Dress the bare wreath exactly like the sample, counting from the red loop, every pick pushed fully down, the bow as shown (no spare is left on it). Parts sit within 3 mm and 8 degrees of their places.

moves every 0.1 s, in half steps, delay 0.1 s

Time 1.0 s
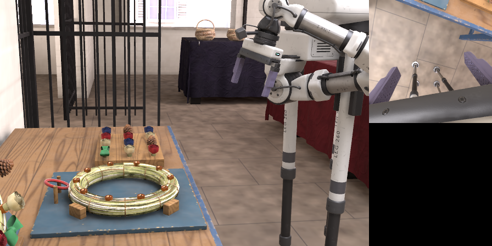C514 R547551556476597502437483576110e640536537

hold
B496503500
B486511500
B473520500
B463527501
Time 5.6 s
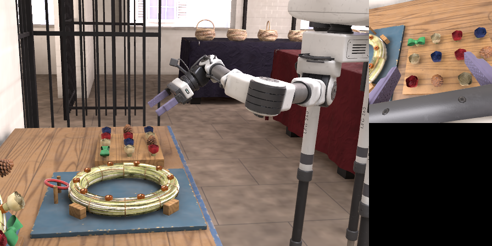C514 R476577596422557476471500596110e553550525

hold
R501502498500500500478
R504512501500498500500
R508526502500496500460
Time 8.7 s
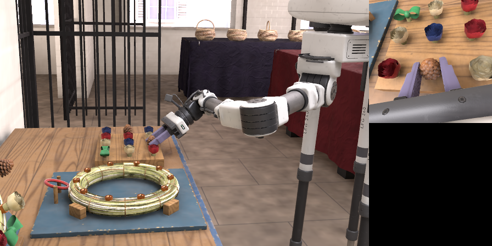C514 R473606594424557470464500593031e550564528

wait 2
R499482502500502500508
R500458500
R501430498e501458498
R500410492
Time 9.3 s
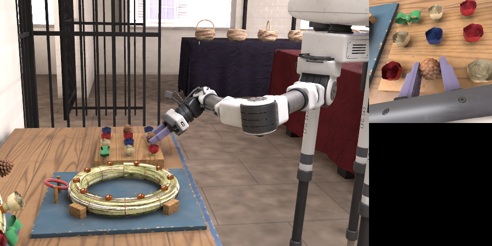C514 R473602594423557471464500593031e550562527

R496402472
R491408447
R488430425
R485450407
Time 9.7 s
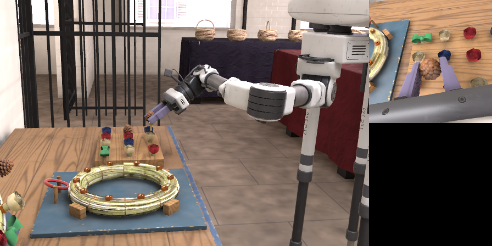C514 R472581586423557471465500593031e559551521

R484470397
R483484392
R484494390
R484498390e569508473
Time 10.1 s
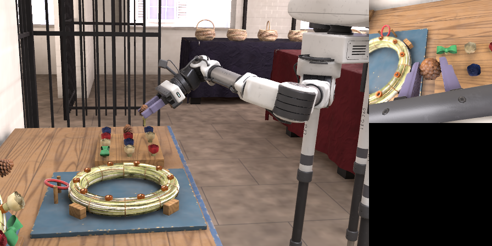C514 R469575567424557471464500593031e571552515

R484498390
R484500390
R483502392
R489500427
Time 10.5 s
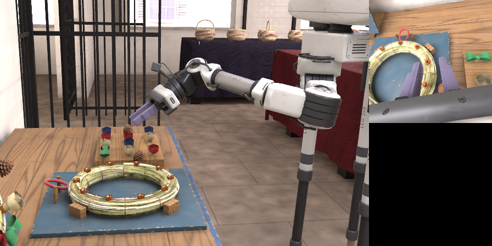C514 R465575540424558471465500593029e587555510

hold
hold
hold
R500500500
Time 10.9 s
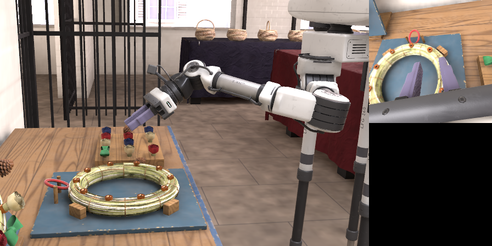C514 R464575534423557471465500594029e588555509

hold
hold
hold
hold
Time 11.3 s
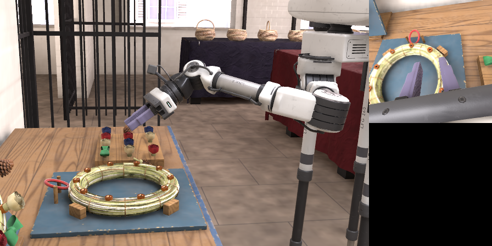C514 R464575534423557471464500593029e588555509

hold
R500508515502502492500
R499518531505506485500
R499524544505508476500
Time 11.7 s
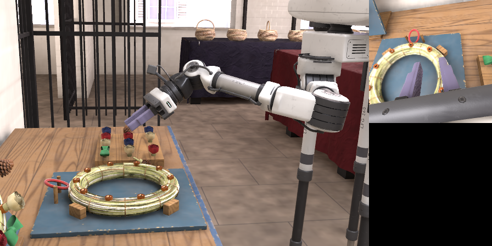C514 R464576536425560473466500594029e586554510

R500528546507510471500
R502528549508510469500
R503526545508510467500
R503524543508512467500
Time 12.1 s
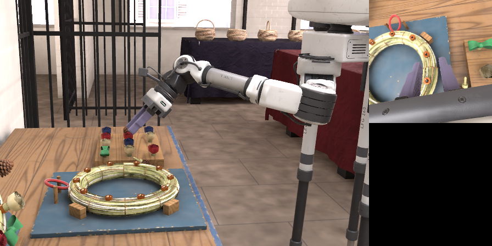C514 R464582546438576481472502596029e577549513

R504524541508512467500
R504528541506510466500
R504532541506510466500
R504542541508510467500
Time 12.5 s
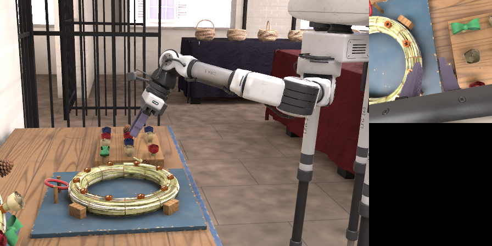C514 R465588555458590490481502598029e566547518

R503550537509510469500
R503548524506506481500
R500538513502502492500
R501522504
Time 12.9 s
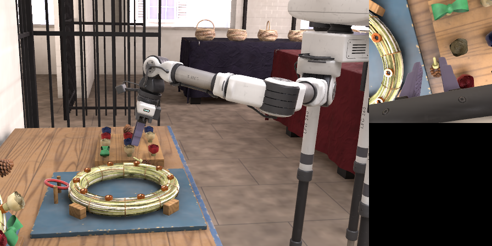C514 R466596561474596497487500599029e560549521

hold
hold
hold
R500516500500502500496
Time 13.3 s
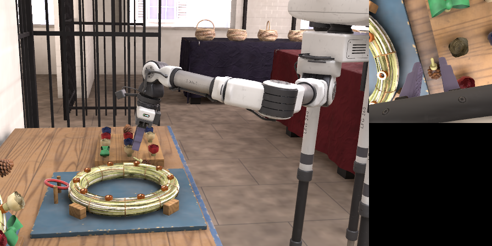C514 R466599562474597497487500599029e560551521

R499530502500504500500
R499536502500504500500
R499532502
R500528500500502500500
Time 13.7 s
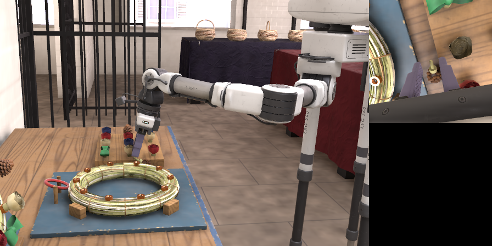C514 R466606562474597497489500599025e560554521

R500522500500502500496
R500512500
R500504500500500500497
hold
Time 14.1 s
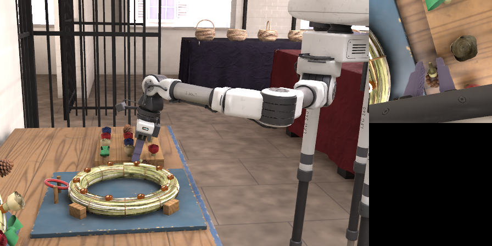C514 R466609562474597498490500600018e560556521

R500500500500500500496
hold
R500500500500500500496
hold
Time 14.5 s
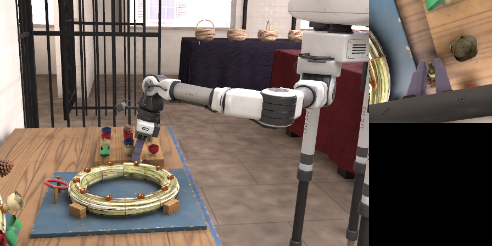C514 R466609562474597498490500600010e560556521

R500500500500500500497
hold
R500500500500500500497
hold
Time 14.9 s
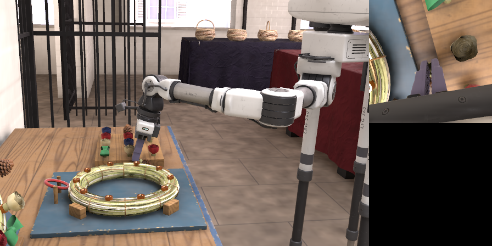C514 R466609562474597498490500600005e560556521

hold
R500500500500500500506
hold
hold
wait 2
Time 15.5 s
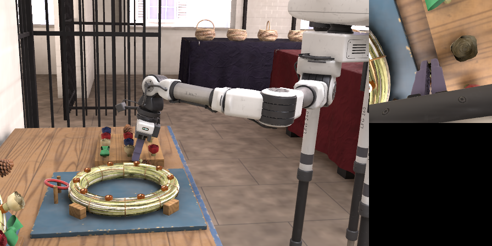C514 R466609562474597498490500600005e560556521

hold
R500486500
R501468498
R501442496501498498500
R502426501500496492500
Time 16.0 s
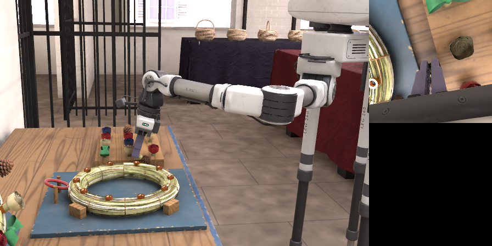C514 R466605562475597498490500599005e560554521

R505426525503492482500
R507440552506486473500
R510466570508484467500
R509488578509484465500
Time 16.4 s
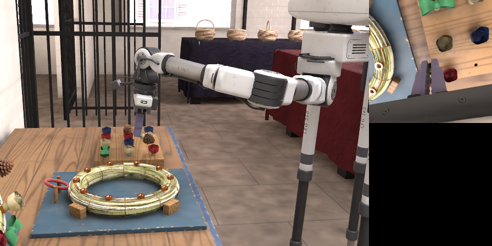C514 R467590569489599500482498598005e554545526

R509502580509484465500
R509506580507484464500e441492563
R510522576506484466500e451496558
R507538565507484471500e457512550
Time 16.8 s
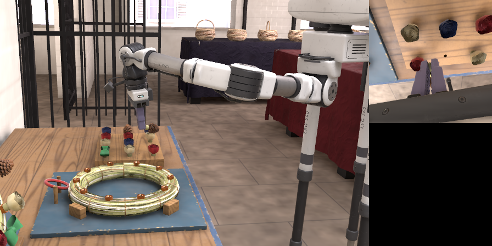C514 R469591588518598506468499595005e537543541

R505548539506490481500
R502546513503496490500
R502528501
hold
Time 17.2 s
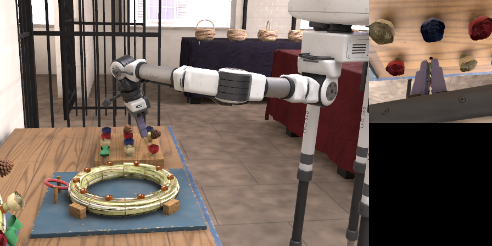C514 R470600593527596510464500593005e534547545

hold
R500510500
R500522500
R500526500
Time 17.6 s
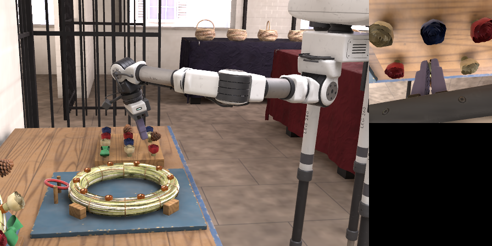C514 R470602593527596510464500593005e534548545

R500524500
R500520500
R498516499
R498510499
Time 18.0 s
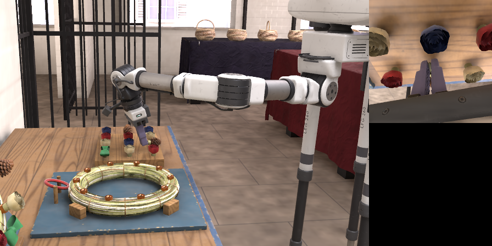C514 R470606593527596510464500593005e534550545

R500504500
hold
hold
R500500500500500500515
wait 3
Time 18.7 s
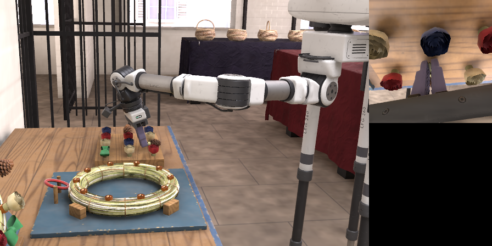C514 R470607593527596510464500593005e533551545

hold
hold
R500492500
R500476500
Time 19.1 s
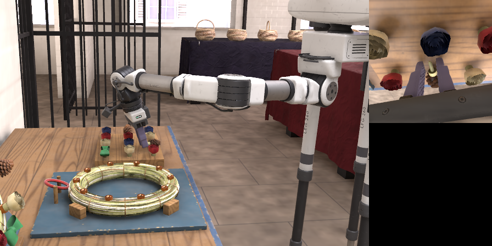C514 R470607593527596510464500593020e533551545

R500464500498500508506
R500462500494500519500
R502470501489500528514
R506478502488500532500
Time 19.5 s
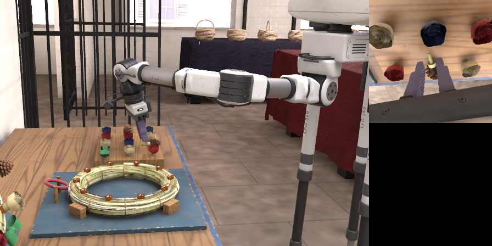C514 R470600593518598507464500593025e537545541

R507486504487500534509
R508492502487498534500
R510496503488500532507
R510498503488500532500
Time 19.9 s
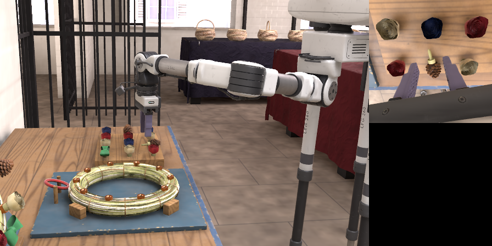C514 R471598594496600498463500593042e542540537

R509498505487500534507
R509498505487500534500
R510500503488500532500
R510500503488500532500
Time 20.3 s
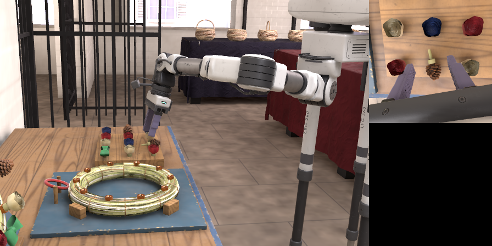C514 R473597595468594488464500593056e549535532

R509500505487500534500
R511498505487500534500
R511498504487500534500
R511498504488500532500
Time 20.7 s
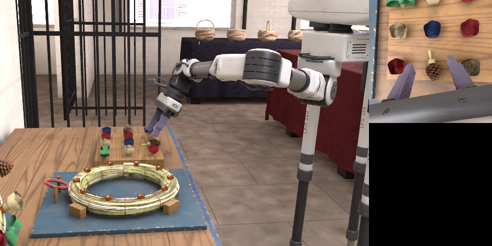C514 R475597595449584480464500593056e551532531

R513498504488500532500
R515496507486500533500
R519496508486500531500
R520498508489500530500
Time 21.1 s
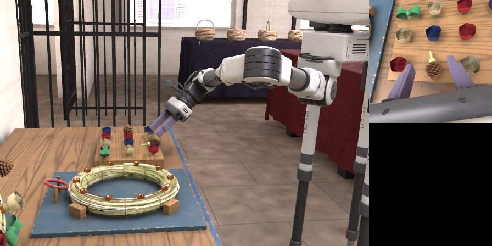C514 R478596596430566473464500593056e550531532

R515500507494500521500
R508500502497500510500
hold
hold
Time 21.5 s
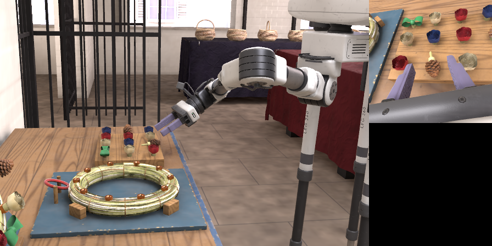C514 R481596597421553470464500593056e548532534

hold
R489514496500500500492
R480530492
R478540491
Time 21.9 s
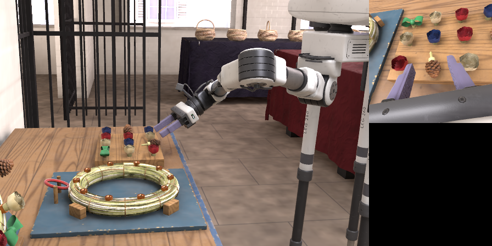C514 R479599597421553469464500593056e547534534

R481544492
R489538496500502500500
R492530498
R497516497e497504503
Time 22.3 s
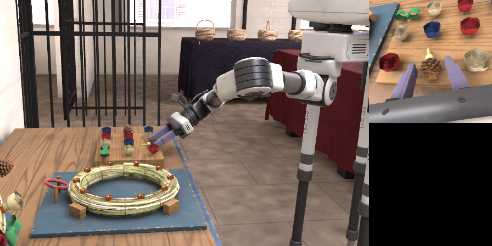C514 R476607595421553470464500593048e545540534

hold
hold
R500500500500500500481
R500500500
hold
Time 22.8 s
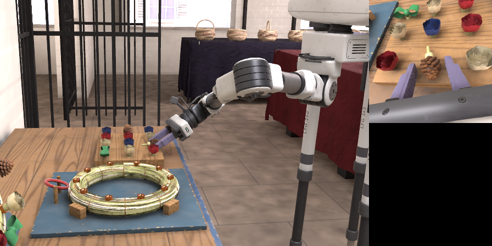C514 R476608595421553470464500593048e545539534

hold
hold
R500500500500500500496
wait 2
R500480500500500500508
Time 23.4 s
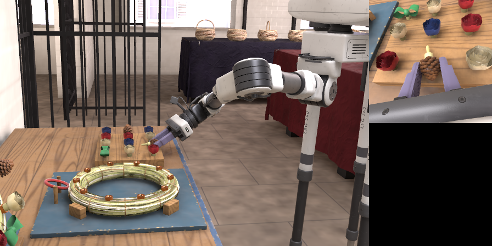C514 R476608595421553470464500593031e545539534

R500460500501498498500
R501442498509492492500
R502434494519488487500e529464486
R500438485524484482500
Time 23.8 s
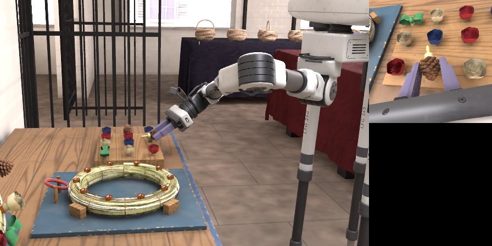C514 R476597595425559470460496591031e549533532

R499450475527482481500
R498466466527482479500
R497476461527482481500
R495486461527480481500
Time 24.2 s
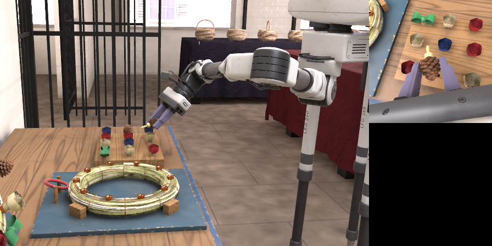C514 R476588588439575474446485583031e557532527

R495492461529480482500
R495496461529482480500
R498500460527482479500
R497500461527482481500
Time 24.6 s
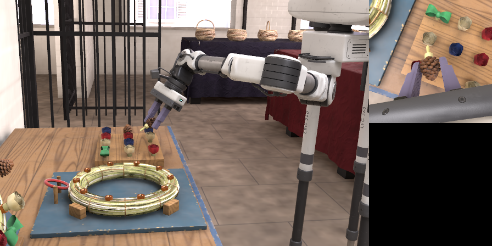C514 R475587580454587484433477570031e562536522

R497500463527482481500
R497500463527482481500
R497500463527480481500
R496498465527480479500
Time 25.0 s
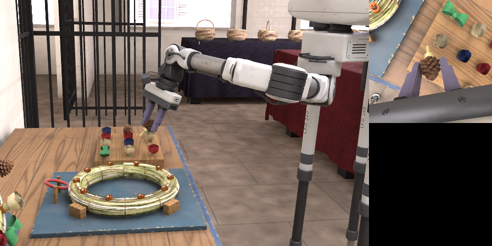C514 R474587572468595497420475555031e564541519

R496498465527482479500
R496498465527482481500
R497498463525482480500
R497498463525482480500
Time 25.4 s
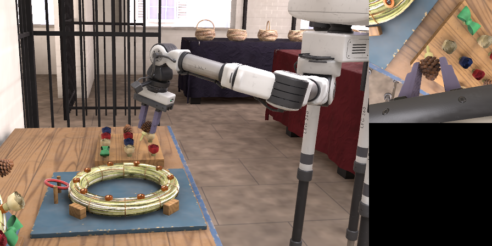C514 R474587564482597513410478538031e565545519

R497496463527482479500
R495496461527482479500
R493496460527480481500
R492494458527480481500
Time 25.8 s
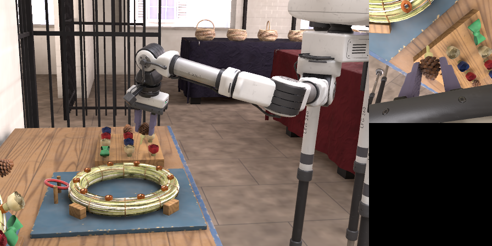C514 R473586557492595529404485524031e563548519

R492494451527482481500
R492496445527482481500
R491498443525482480500
R491506449517488486500
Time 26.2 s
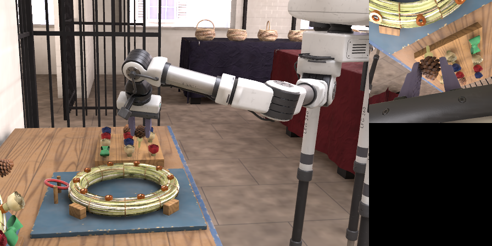C514 R471584545500587549400497506031e559552521

R493514462508494494500
R496512480
hold
R500500500500500500500
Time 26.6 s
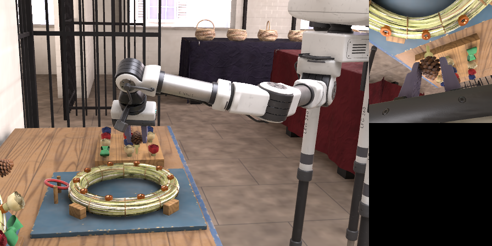C514 R470586540501585553400500503031e557553522

hold
R500502500500500500505
R500514500
R500528500
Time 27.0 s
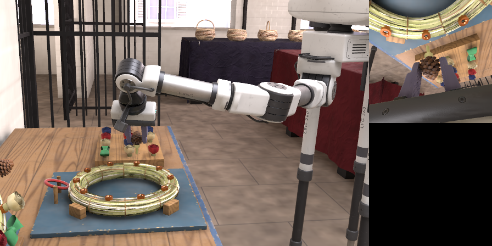C514 R470587540501585553400500503031e557553522

R500534500
R500532500
R500528500
R500526500
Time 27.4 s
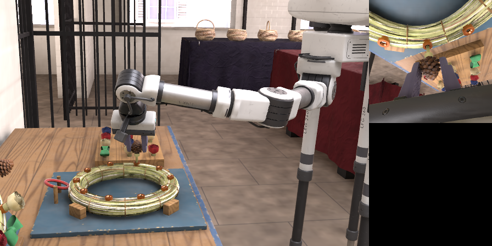C514 R470594540502585553400500503031e558557522

R500524500
R500522500
R500514500
R501510498
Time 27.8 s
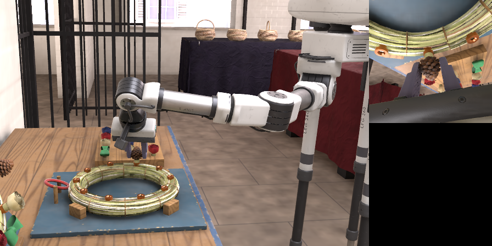C514 R470598540501585553400500503031e558559522

hold
hold
R500508500501500498521
hold
R501508498498500499500
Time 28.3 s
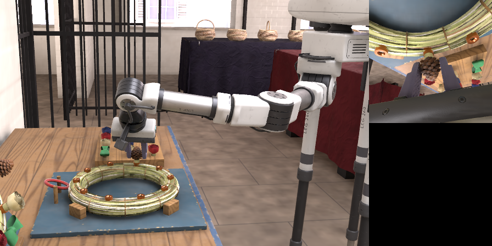C514 R470598540502584554400500503039e558559522

hold
R500496500
R501482498
R501464503
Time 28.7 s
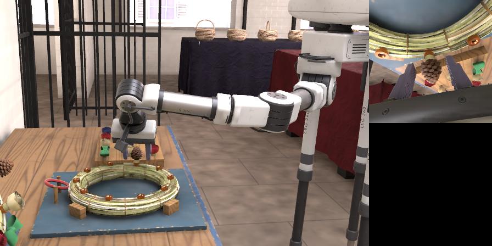C514 R470598540502585553400500503052e558559522

R513450527
R525450556
R525466560490506505500
R520486550480512511500
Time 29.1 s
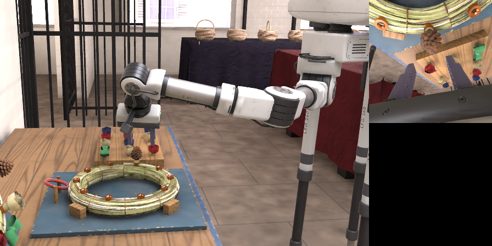C514 R473589547501586552400499503052e560555520

R515498538474516515500
R512500529472518516500e513486493
R509502524472518516500
R506502521472518516500
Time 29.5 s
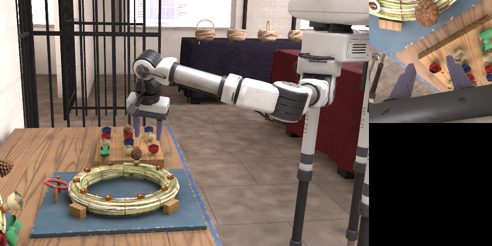C514 R476588555497594534402490517052e565551518

R507502519472518516500
R507500519472518516500
R505500518472518516500
R505500516472518516500
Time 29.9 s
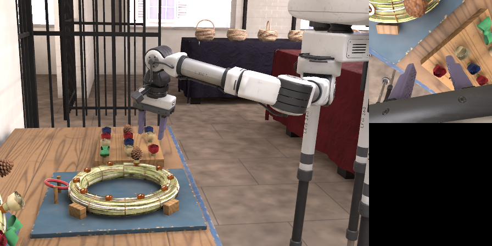C514 R478588559487598512408483534052e567546517

R505500516472518516500
R505500516470518516500
R503500518470518516500
R503498518472516516500
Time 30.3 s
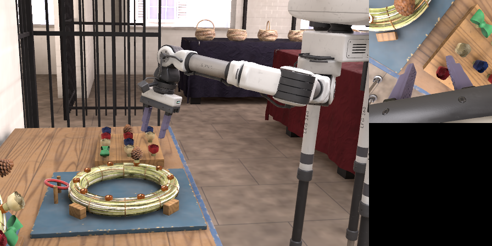C514 R479588563475597493415482550052e568540518

R505498518472516516500
R505498518472518516500
R505500518472518516500
R504500520472518516500
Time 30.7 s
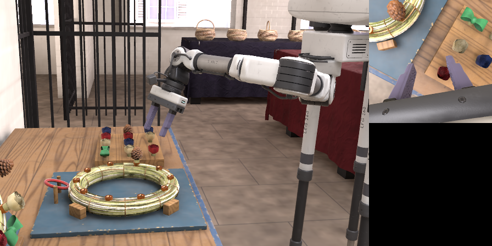C514 R480588567462589477425484564052e568535519

R504500522470518516500
R504500522470518516500
R503500524472518516500
R504504528472518516500
